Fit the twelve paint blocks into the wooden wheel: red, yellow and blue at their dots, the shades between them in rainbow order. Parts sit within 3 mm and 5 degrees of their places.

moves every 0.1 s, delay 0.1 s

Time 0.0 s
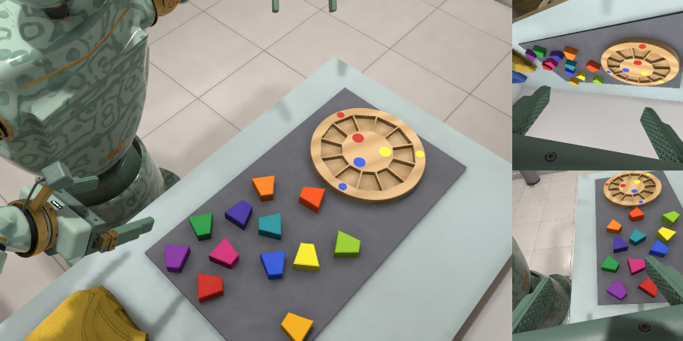C556 R451654339550563560579496439110e378674295 L526654453505565424598511517110e491673530

hold
B502502494
B506506481
R500500500 L500500500 B512511463
B517515449
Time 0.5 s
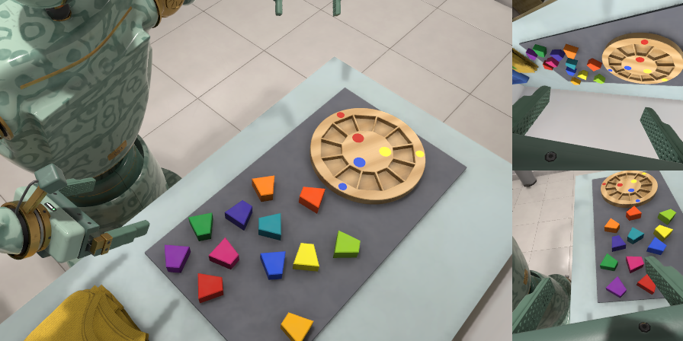C556 R449654337552563558576496436110e376674295 L529654448503565424599511513110e495673527

B520517441
B520517440
B517515446
B513512459
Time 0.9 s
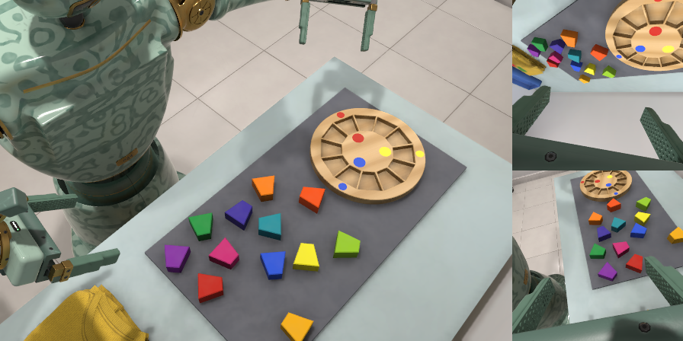C556 R442654328561563548564496423110e363674300 L539654423489565425599511495110e519673508

B508507476
hold
hold
hold
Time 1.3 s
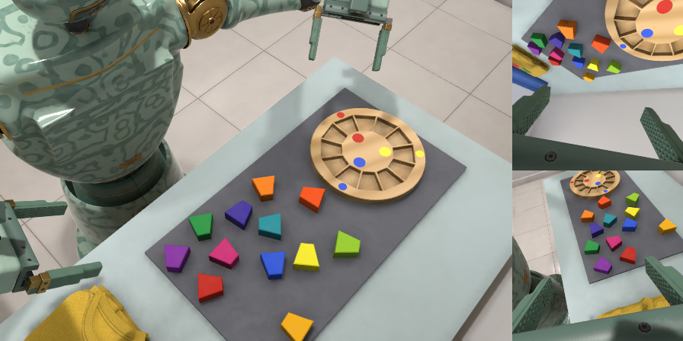C556 R439654325564563544559496419110e356674303 L542654414484565426599511489110e530673497

hold
hold
hold
hold
L499499500
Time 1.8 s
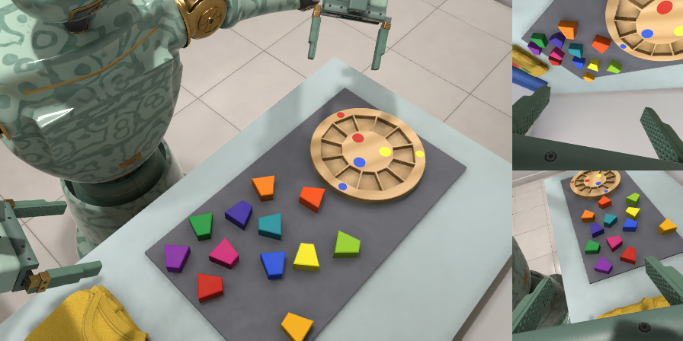C556 R439654325564563544559496419110e356674302 L541654414485565426599511489110e529673498

L497499498499501501500
L494498495498503502500
L491496493496504503500
L489494491495505504500e501500499
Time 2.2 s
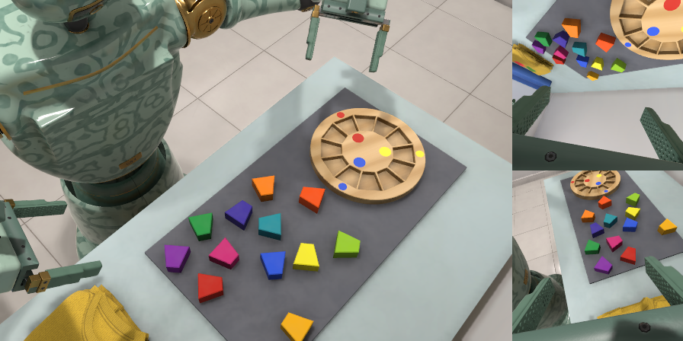C556 R439654325564563544559496419110e356674302 L540654412481563425598513486110e529674497

L485493488494506505500e501499499
L482490486492507507500e502499497
L479487485491508509500e502502497
L478485485490509511500e503502495
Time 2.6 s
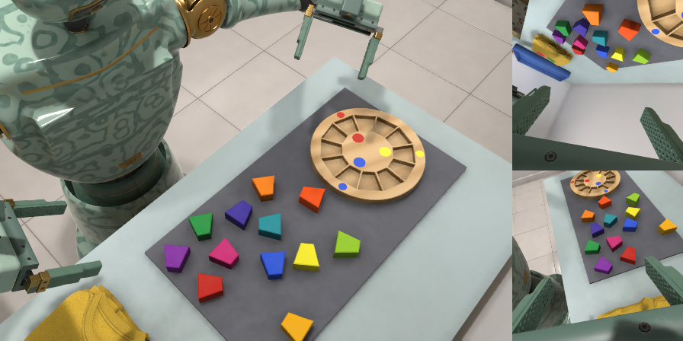C556 R439654325564563544559496419110e356674302 L533650407468553421595520475110e530673496

L476481485488509513500e503501494
L475478485488509516500e502502496
L475474485488508519500e503502495
L476469486488508523500e504502493
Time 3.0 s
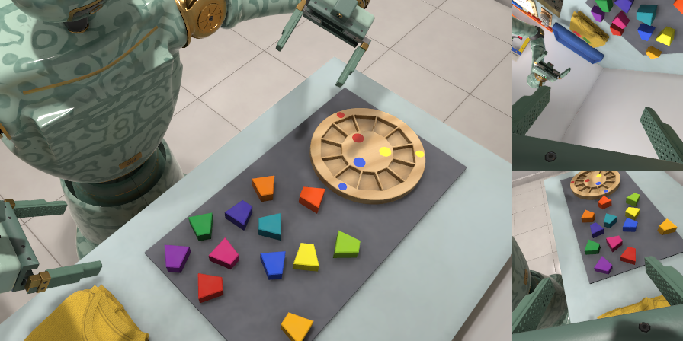C556 R439654325564563544559496419110e356674302 L522642400448531420585534459110e531673494

L480466487488507526500e503503494
L485464488489506529500e503503494
L492463488491505532500e504503492
L500463487494503536500e503504493
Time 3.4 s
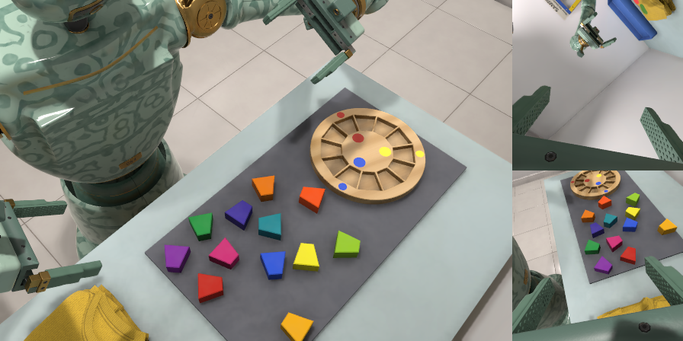C556 R439654325564563544559496419110e356674302 L515627394435494424561556444110e533673492

L509465485497502538500e504502492
L517471483500501540500e504501493
L526480479503500542500e503501494
L532489475507499543500e503502493
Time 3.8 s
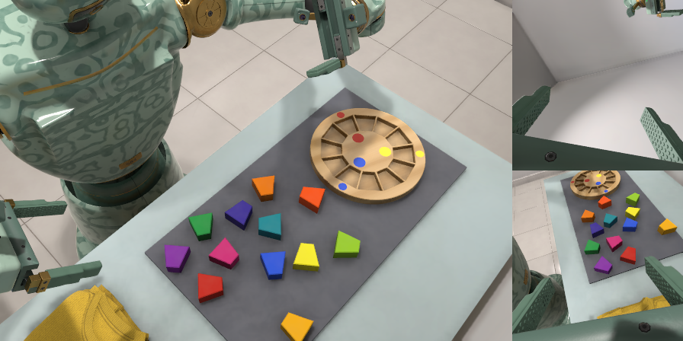C556 R439654325564563544559496419110e356674302 L520613387448458426519579441110e535673489

L536499471511498544500e504500492
L539509469514497544500e504501492
L539517469517496542500e504501492
L535524470519496540500
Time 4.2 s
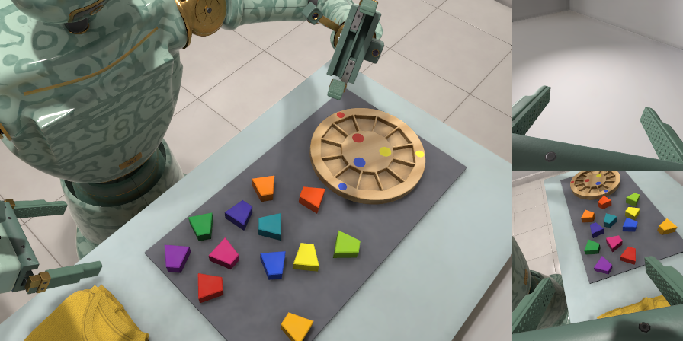C556 R439654325564563544559496419110e356674302 L536614374482449416466583456110e537673485

L529533472521497539500e505497491
L520542474524498537500e504499491
L509549477526499534500e505497490
L498553482528501531500e505497491
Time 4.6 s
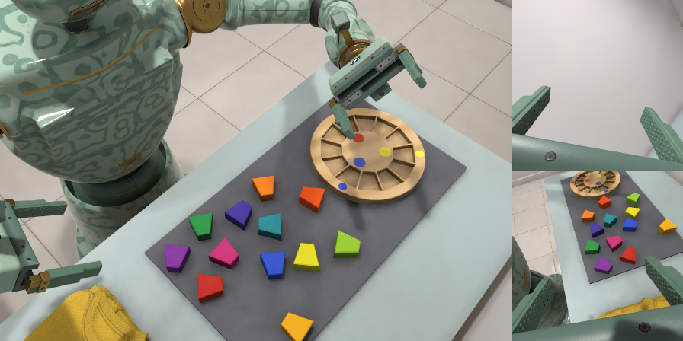C556 R439654325564563544559496419110e356674302 L547630361508477403424562479110e539673481

L489555489529503529500e505496491
L480554495529505526500e505495492
L474552502529506522500e504496492
L470548508529507519500e504494492
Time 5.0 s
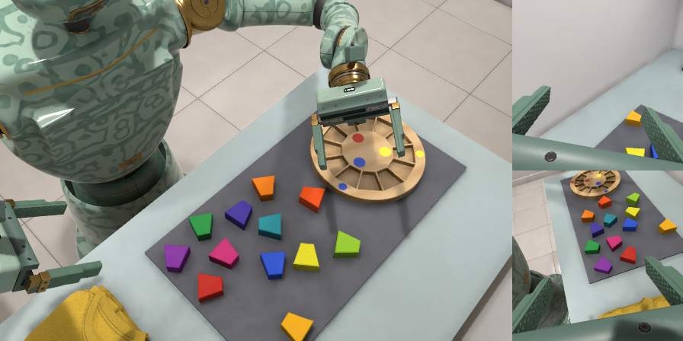C556 R439654325564563544559496419110e356674302 L541654357503522402404528503110e541671478

L468544514528508515500e504494492
L471539519527508511500e504495492
L478534521525508507500
L486529522522508503500
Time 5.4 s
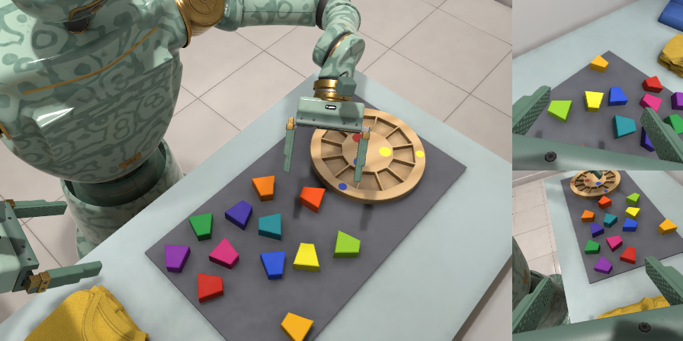C556 R439654325564563544559496419110e356674303 L529673364485558420402503520110e542669475

L494525521519507499500
L500521519517506496500
L505517517515505495500
L507514515512504495500e502500495
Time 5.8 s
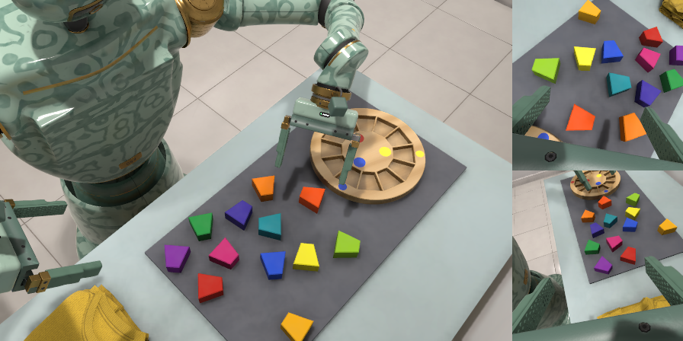C556 R439654325564563544559496419110e356674302 L527684372480578441404498529110e544667473

L506511513509503496500
L506508510508502496500
L505505508506502496500
L503503505503502498500
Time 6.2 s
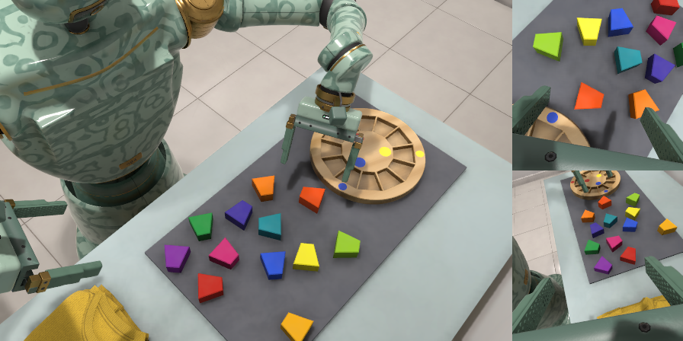C556 R439654325564563544559496419110e356674302 L530688377483586453406500533110e544666471

L501501503502501499500
hold
hold
hold
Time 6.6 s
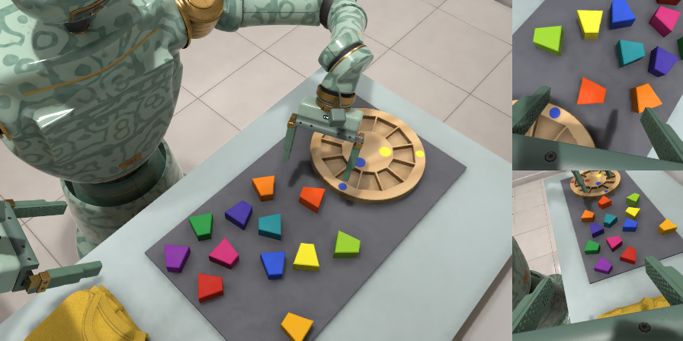C556 R439654325564563544559496419110e356674302 L530689378484588455406500535110e545666471

hold
hold
hold
L499499501
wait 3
L500503500500500500460
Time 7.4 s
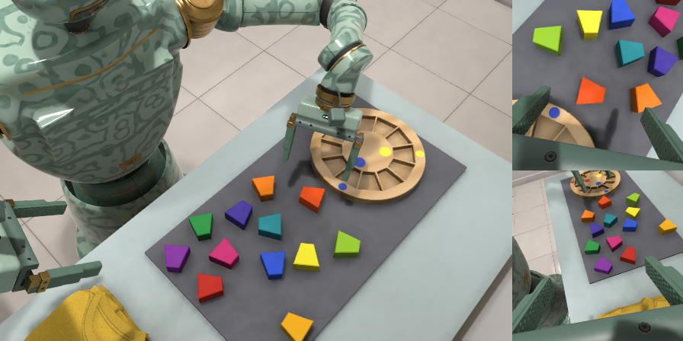C556 R439654325564563544559496419110e356674302 L530689378484588455406500535110e545665471

L501507499499499500460
L502514499499499500467
L502519499
L502516498
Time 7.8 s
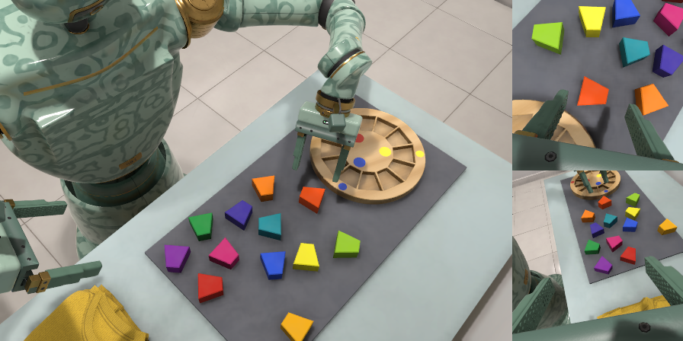C556 R439654325564563544559496419110e356674302 L531693378484587454406500534060e544667472

L501510499
L500504500
hold
hold
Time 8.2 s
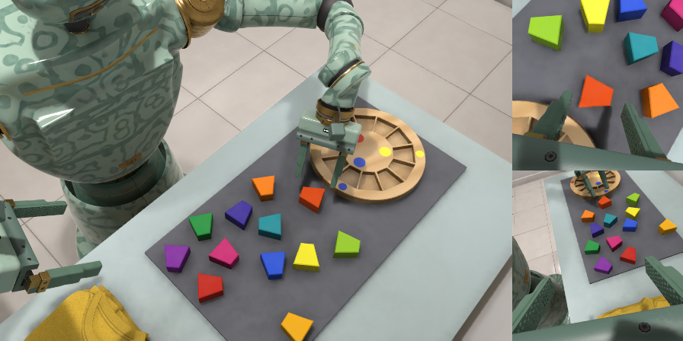C556 R439654325564563544559496419110e356674302 L531697377484587454406500534060e543669472

L499504498
L498509495500501500500
L497513493
L497514492499501500500
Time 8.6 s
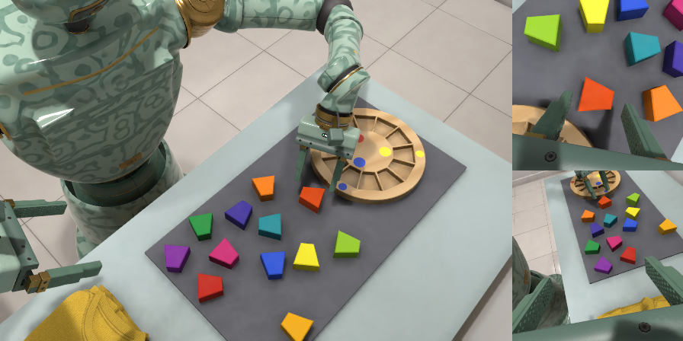C556 R439654325564563544559496419110e356674302 L531700376483588455406500535060e543670471

L497513493
L497511495500500500500
L498507496
L499504498
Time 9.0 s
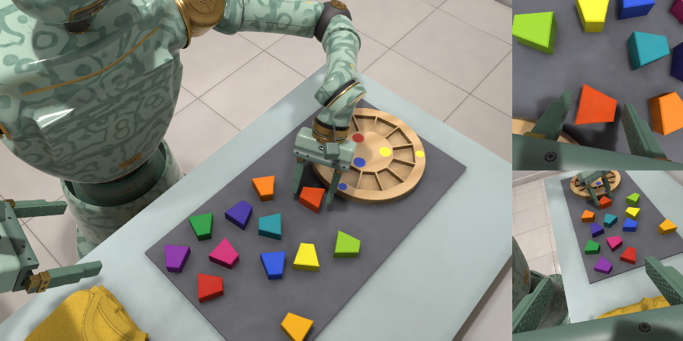C556 R439654325564563544559496419110e356674302 L530706373483587454406500535060e543674469

hold
hold
L500499500500500500475
hold
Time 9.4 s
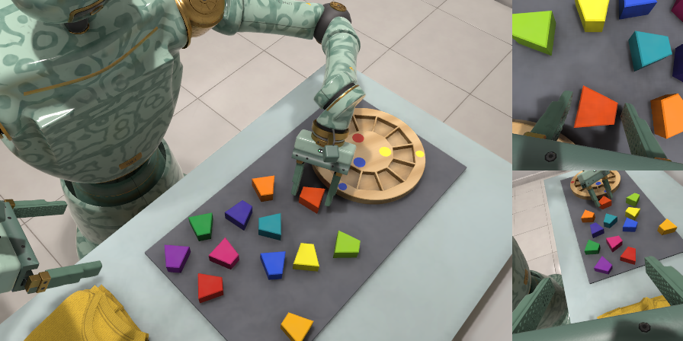C556 R439654325564563544559496419110e356674302 L530707372483587454406500535056e543675468

hold
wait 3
L499495501500498500500
L500489501500496500500
L502479502500491500500
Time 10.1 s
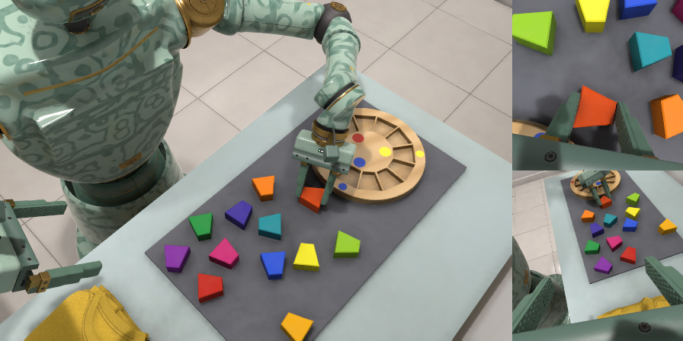C556 R439654325564563544559496419110e356674302 L530706372483587454406500534043e543674468

L504472504500486500500
L507471508500483500500
L509475512500483500500
L511484515500482500500
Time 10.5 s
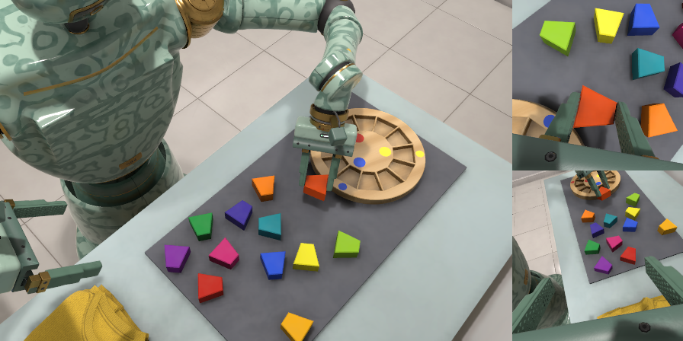C556 R439654325564563544559496419110e356674302 L531695374493587452401500515043e544669469

L513494517500482500500
L514499518500482500500
L513499519500482500500
L513499519500483500500
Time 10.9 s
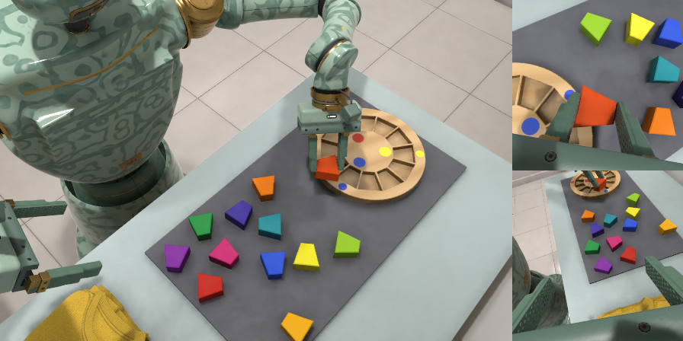C556 R439654325564563544559496419110e356674302 L537691381506587451401500488043e543663477

L513500519501483500500
L513500519501482500500
L513500519500482500500
L513500519500482500500
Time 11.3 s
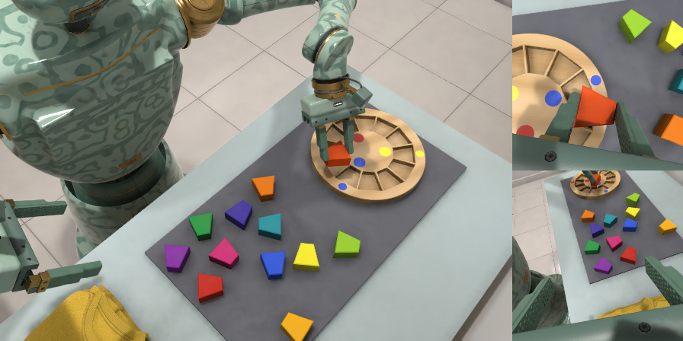C556 R439654325564563544559496419110e356674302 L543691390519587455408500462043e541659485

L513500519500482500500
L513499519501482500500
L513499520501482500500
L513499520500482499500
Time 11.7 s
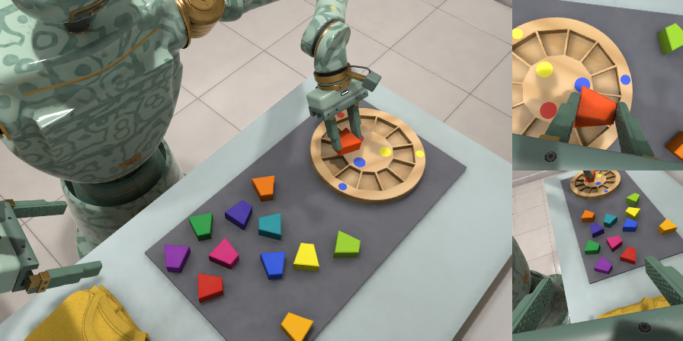C556 R439654325564563544559496419110e356674302 L549691398530587462422500438043e538655490

L512500520500482499500
L512500520500482500500
L512500520500482500500
L513499520501482500500
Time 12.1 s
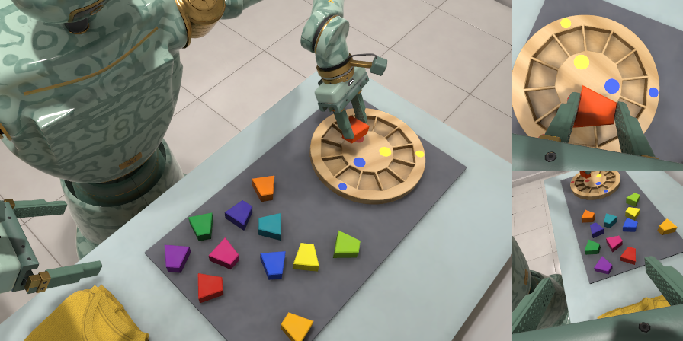C556 R439654325564563544559496419110e356674302 L554691406540587471442500419043e536652494

L512499520501482500500
L512500520500482500500
L512500520500482500500
L510502517500483500500
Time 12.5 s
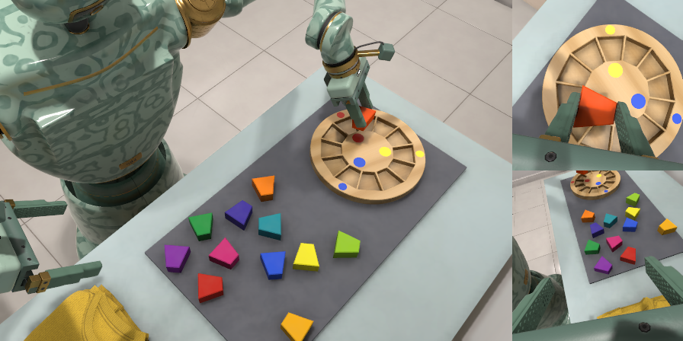C556 R439654325564563544559496419110e356674302 L560691415546587483466500406043e534650496

L507505514500483500500
L504507510500487500500
L502507505500492500500
L501505502501496500500
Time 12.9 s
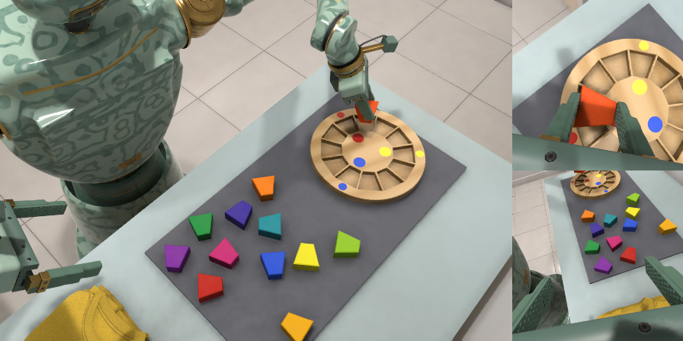C556 R439654325564563544559496419110e356674302 L564693421548587494490499401043e534650497

L500503501
L499501500500500500500
L499500500
hold
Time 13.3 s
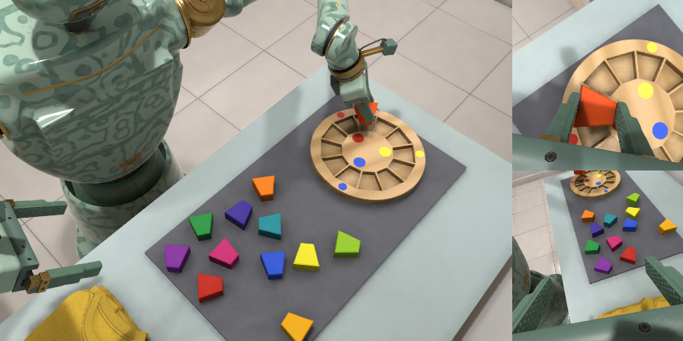C556 R439654325564563544559496419110e356674302 L564695422548587497493500400043e535651496

hold
L502500501
L504501502500500499500
L503503502
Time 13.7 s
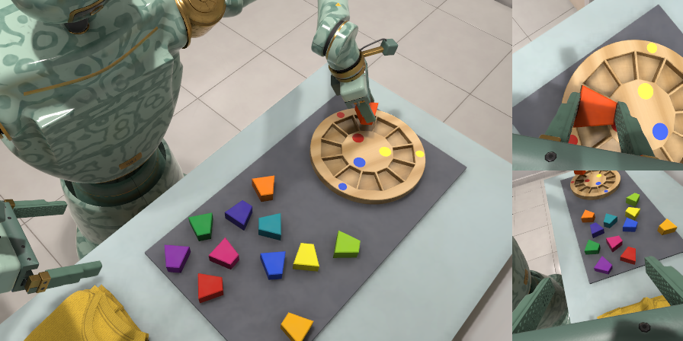C556 R439654325564563544559496419110e356674302 L565696422549587497493500400043e535651496

L501505501
L501508501
L500510501
L499511501
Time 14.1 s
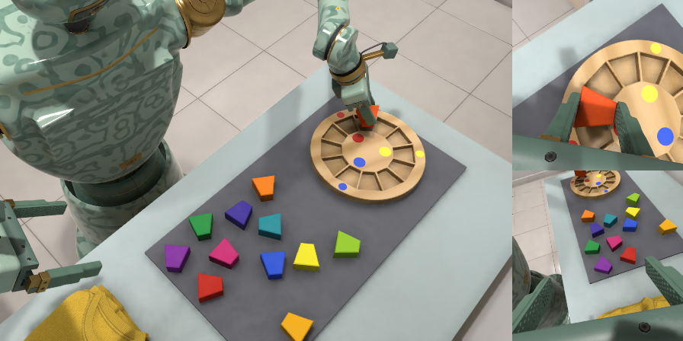C556 R439654325564563544559496419110e356674302 L565699422549587497493500400043e534650496

L499510500
L500509500
L500508501
L499505501
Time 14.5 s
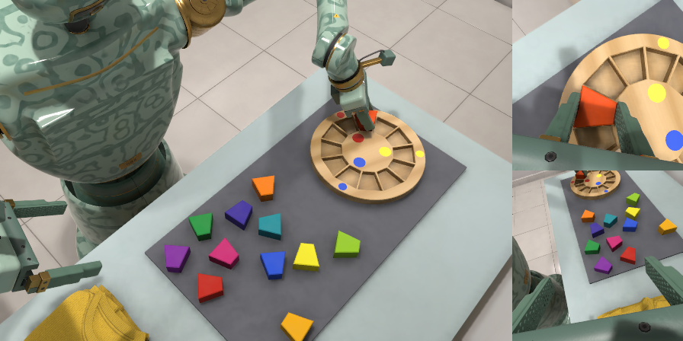C556 R439654325564563544559496419110e356674302 L565703422549587497493500400043e534651496

hold
hold
L499501500500499500517
hold
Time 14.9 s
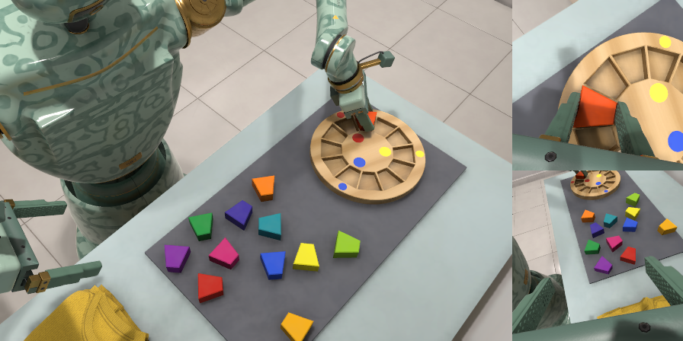C556 R439654325564563544559496419110e356674302 L565704422550587497493500400045e534651496

hold
hold
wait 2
L500495500500501500500
L500488500500502501500
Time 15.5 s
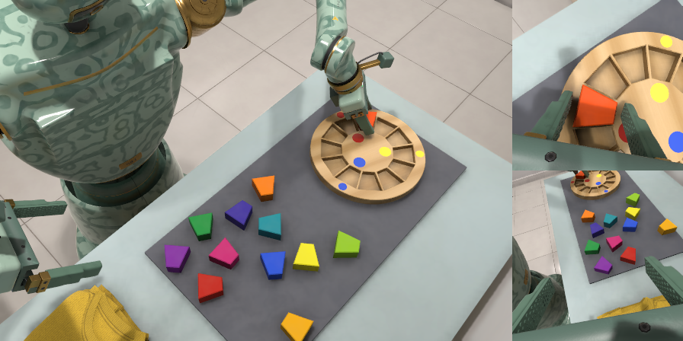C556 R439654325564563544559496419110e356674302 L565704422550587497494500400060e534651496

L498479498500506502500
L494473494500510504500
L486477485501513505500
L479486475501515505500
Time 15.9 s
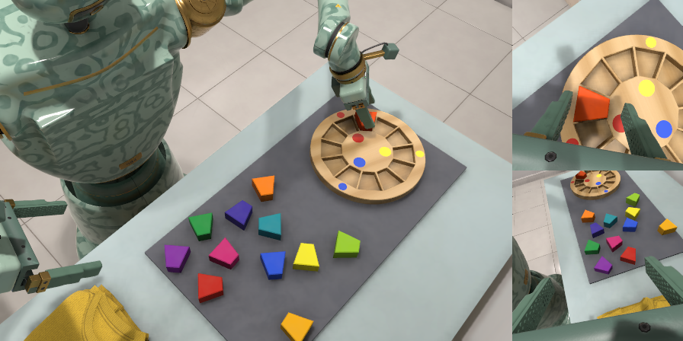C556 R439654325564563544559496419110e356674302 L564696421546588493485500401060e534649497

L472494466501515505500
L466499460502515505500
L464500458502515505500
L464500458502515505500
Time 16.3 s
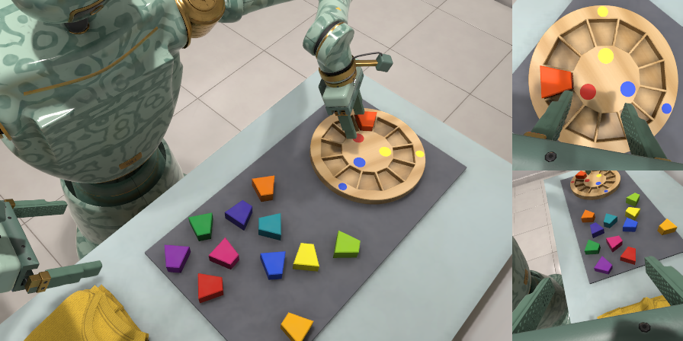C556 R439654325564563544559496419110e356674302 L552692407537592485463500407060e541658485

L463500458503515505500
L463500458503515504500
L463500459503515504500
L463500459503515505500
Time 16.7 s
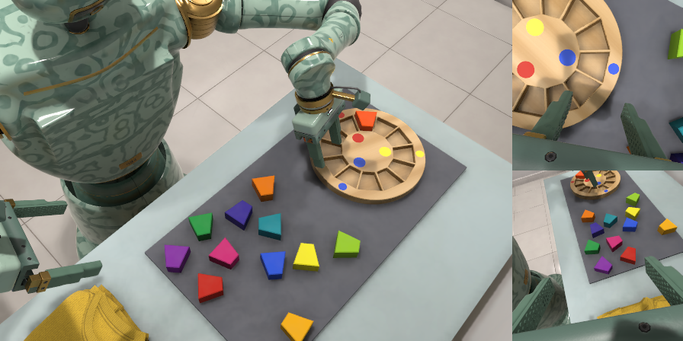C556 R439654325564563544559496419110e356674302 L536693388526595482443501418060e546665461

L464500459503515505500
L464500459503515504500e493503447
L463500460503515504500e489504447
L463500460504515504500e485504448
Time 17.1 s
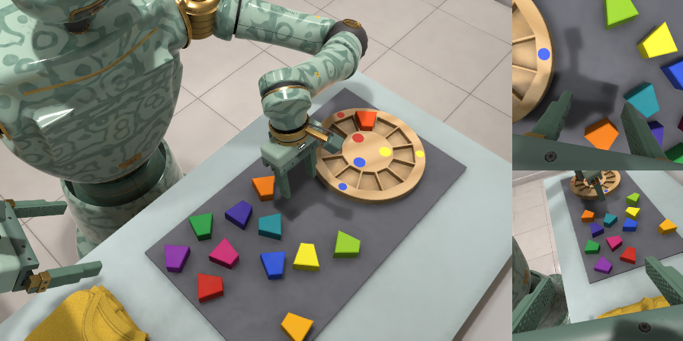C556 R439654325564563544559496419110e356674302 L520693370516597483426501433060e546665437

L464500459504515503500e481503449
L464500460504515503500e479498452
L464500460504515503500e476494455
L464500460504515503500e472497456
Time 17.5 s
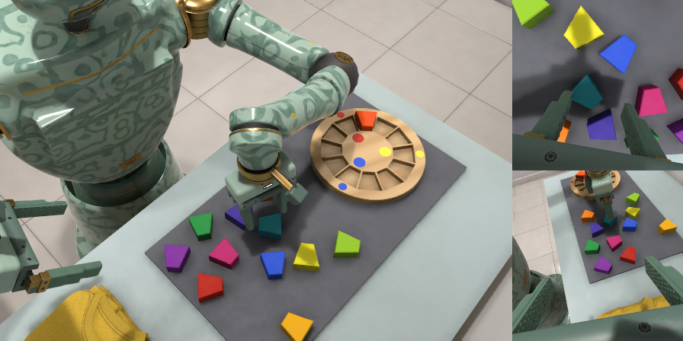C556 R439654325564563544559496419110e356674302 L504693352508599488412501452060e537665415

L464502460504515503500e466502457
L466505461504515502500
L471507467504515502500e466500468
L476508474504514502500e471500475
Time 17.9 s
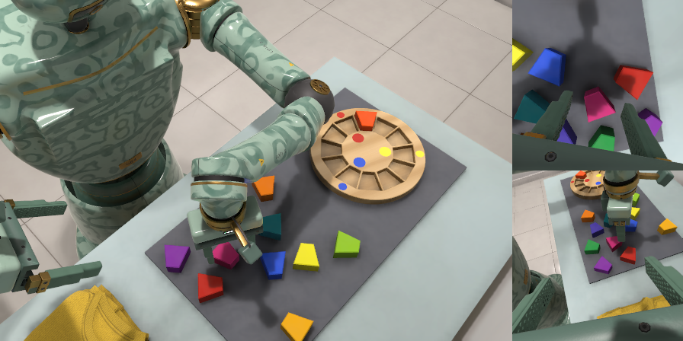C556 R439654325564563544559496419110e356674302 L488694334503600494404501473060e523664395

L486506483502511501500
L493503491501507501500
L498501497
hold
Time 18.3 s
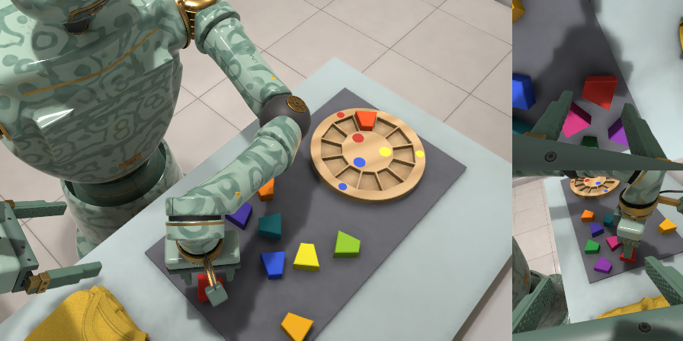C556 R439654325564563544559496419110e356674302 L481697326500600500401500490060e513663387

hold
L501500501500500500500
L500500501
L500504501
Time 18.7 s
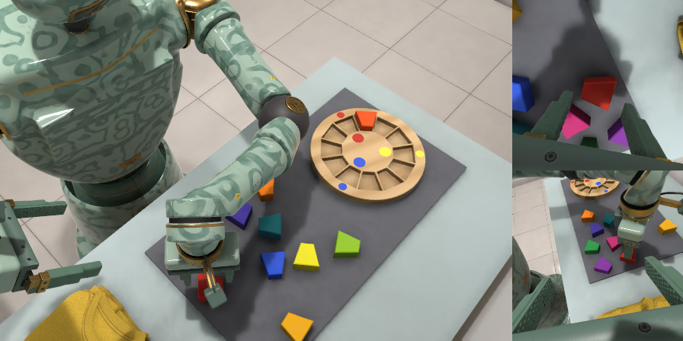C556 R439654325564563544559496419110e356674302 L481697326500600500400500490060e513664387

L500510501
L500515501500499500500
L500517500
L500516500
